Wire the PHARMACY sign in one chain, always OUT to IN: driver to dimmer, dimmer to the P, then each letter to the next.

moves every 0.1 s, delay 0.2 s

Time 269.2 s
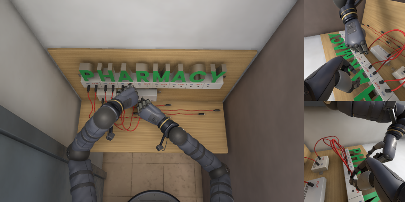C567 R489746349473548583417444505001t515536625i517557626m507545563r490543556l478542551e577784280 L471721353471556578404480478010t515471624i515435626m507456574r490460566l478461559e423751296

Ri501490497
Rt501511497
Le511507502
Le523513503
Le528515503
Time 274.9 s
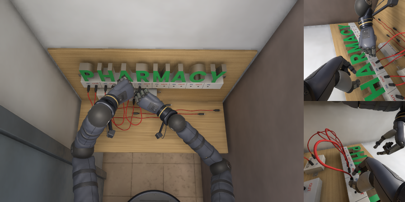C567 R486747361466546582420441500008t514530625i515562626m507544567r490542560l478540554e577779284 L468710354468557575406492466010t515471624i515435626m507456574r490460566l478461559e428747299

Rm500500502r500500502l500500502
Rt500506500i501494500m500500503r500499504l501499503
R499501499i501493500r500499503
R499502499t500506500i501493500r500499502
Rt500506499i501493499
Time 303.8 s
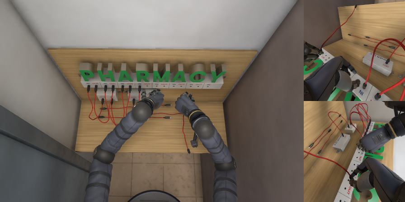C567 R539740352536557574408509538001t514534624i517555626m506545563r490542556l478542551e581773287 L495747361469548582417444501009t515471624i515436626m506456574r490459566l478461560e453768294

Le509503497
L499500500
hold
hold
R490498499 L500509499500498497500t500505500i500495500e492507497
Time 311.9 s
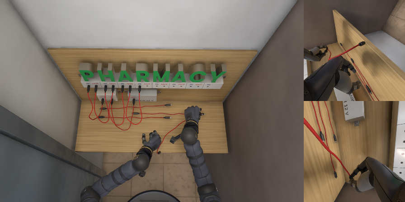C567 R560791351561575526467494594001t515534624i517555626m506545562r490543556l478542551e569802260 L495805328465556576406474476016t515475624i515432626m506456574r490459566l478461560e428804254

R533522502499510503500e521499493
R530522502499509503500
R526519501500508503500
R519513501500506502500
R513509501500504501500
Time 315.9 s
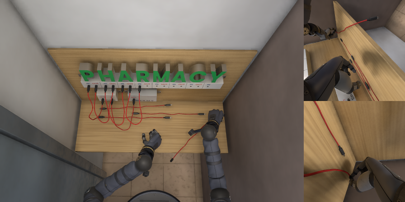C567 R590813352557582506498494600001t515534624i517555626m506545562r490543556l478542551e580804253 L495804330456555571410479461016t515475624i515432626m506456574r490459566l478461560e434806253

L499495507504483496500e515499507
L499496506504483496500
L499496506504483497500
L499495506504484497500
L499495506504484497500
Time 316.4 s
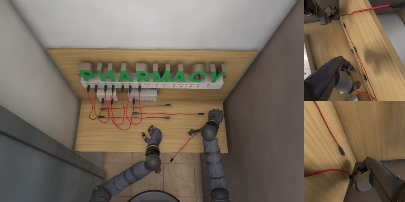C567 R590813352557582506498494600001t515534624i517555626m506545562r490543556l478542551e580804253 L493802333439553558426488434016t515475624i515432626m506456574r490459566l478461560e443806256

L499496506504483496500
L499496506504483496500
L499496506503484497500e516493512
L499495507503484497500e510489519
L498495507504484497500e508487520
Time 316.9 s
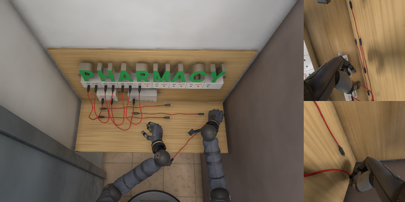C567 R590813352557582506498494600001t515534624i517555626m506545562r490543556l478542551e580804253 L492800335427555541450497414016t515475624i515432626m506456574r490459566l478461560e454804259

L499496506504485497500e507487519
L499496505503486497500e506488518
L499497504502489497500e505490514
L499498503502493498500e503493509
L499499502501496499500
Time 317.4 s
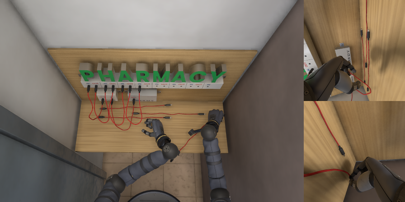C567 R590813352557582506498494600001t515534624i517555626m506545562r490543556l478542551e580804253 L491798338421557524474505403016t515475624i515432626m506456574r490459566l478461560e458798268

hold
hold
L496501491502502500500e487502499
L491504481504504499500e477508493
L485506471505505499500e471514483
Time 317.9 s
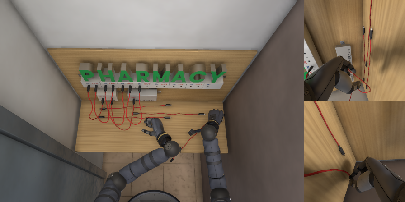C567 R590813352557582506498494600001t515534624i517555626m506545562r490543556l478542551e580804253 L491798337421557523477507403016t515475624i515432626m506456574r490459566l478461560e456797269

L481507464504506499500e467516477
L480508459501506500500e465514475
L480508458498506501500
L481509461495507503500
L483510467492507504500e482512468
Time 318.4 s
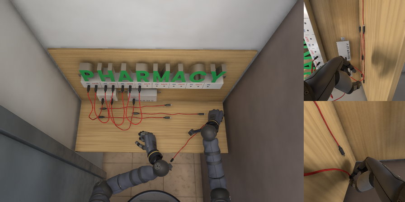C567 R590813352557582506498494600001t515534624i517555626m506545562r490543556l478542551e580804253 L481801318425557534466512407016t515475624i515432626m506456574r490459566l478461560e439805258

L488508475492505503500e493513466
L492506483494504502500e499510473
L496503492497502502500e499505485
hold
L500500500
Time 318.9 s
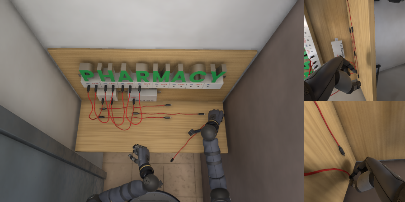C567 R590813352557582506498494600001t515534624i517555626m506545562r490543556l478542551e580804253 L475805306426557535457500410016t515475624i515432626m506456574r490459566l478461560e433809244

hold
hold
hold
R497489499503500498500
R494478499505500496500t503511497
R492470498507500495500i501490497
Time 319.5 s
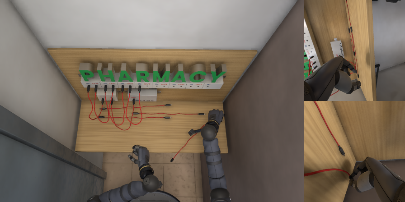C567 R590811352558581507498493600001t515534624i517555626m506545562r490543556l478542551e580804253 L476805306426557535457500410016t515475624i515432626m506456574r490459566l478461560e434809243

R492464497509499493500
R491462496510499493500t502511497
R491462497509499493500
R491462497509499493500
R491462497510499493500
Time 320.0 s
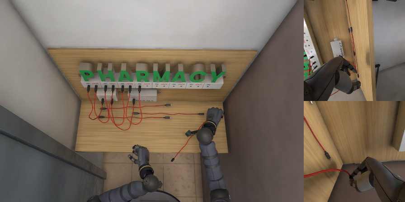C567 R586792351567572520495477597001t515534624i517555626m506545562r490543556l478542551e580803254 L476805306426557535457500410016t515475624i515432626m506456574r490459566l478461560e434809244

R491462497510500493500
R491462498509500493500
R491463498509499493500
R491463497510499493500e504494510
R491462497510499493500
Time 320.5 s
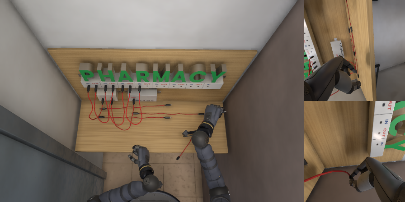C567 R581771350575557533489461592001t515534624i517555626m506545562r490543556l478542551e579801258 L475805306426557535457500410016t515475624i515432626m506456574r490459566l478461560e434809244

R491463497509499493500
R491462498509499493500
R491462498510499493500
R489464497510499493500
R486465496509499493500
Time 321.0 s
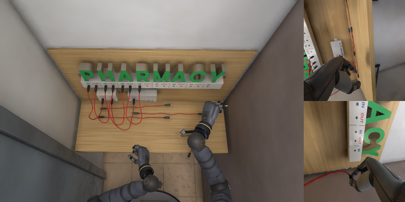C567 R576749349581540543482447583001t515534624i517555626m506545562r490543556l478542551e580797265 L475805306426557535457500410016t515475624i515432626m506456574r490459566l478461560e434810244

R480469496509500494500
R473474495508500494500e491491513
R467481494506499495500e496487516
R464487494505499497500e500483518
R463494494504500498500e495485517
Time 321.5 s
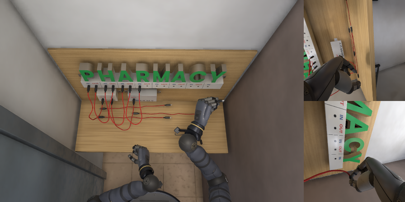C567 R564733346584524549474438574001t515534624i517555626m506545562r490543556l478542551e576792272 L475805306426557535457500410016t515475624i515432626m506456574r490459566l478461560e434809244

R462498493503500498500e484491512
R460500493502500498500e475497508
R460500493e472498507
R462500493502499499500
R465500494502499499500
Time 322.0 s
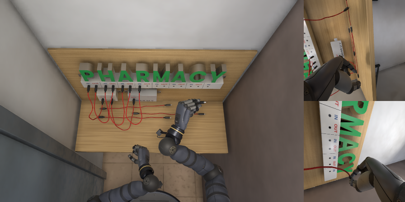C567 R543732343584518550472435571001t515534624i517555626m506545562r490543556l478542551e567787279 L475805306426557535457500410016t515475624i515432626m506456574r490459566l478461560e434809244

R473500496501500499500
R481500497 L500500500
R490500498
hold
hold
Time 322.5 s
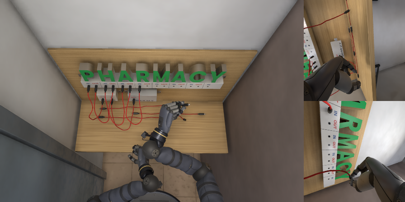C567 R530732341585516551471434569001t515534624i517555626m506545562r490543556l478542551e557787280 L475805306426557535457500410016t515475624i515432626m506456574r490459566l478461560e434809244

hold
hold
hold
hold
hold
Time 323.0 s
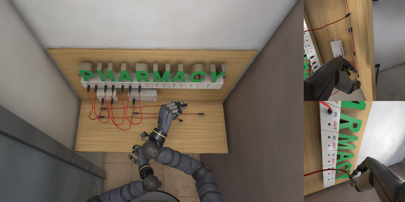C567 R530732341584516551471434569001t515534624i517555626m506545562r490543556l478542551e557787280 L475805306426557535457500410016t515475624i515432626m506456574r490459566l478461560e434809244

hold
hold
hold
hold
hold
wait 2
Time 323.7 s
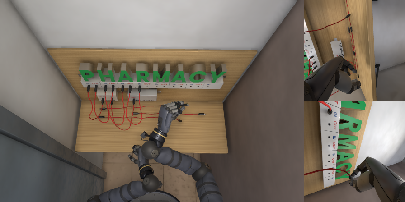C567 R530732341584516551471434569001t515534624i517555626m506545562r490543556l478542551e557787280 L475805306426557535457500410016t515475624i515432626m506456574r490459566l478461560e434809244

Le508505487
Le516509475
Le519509471
Le519507472
hold
Le505501493
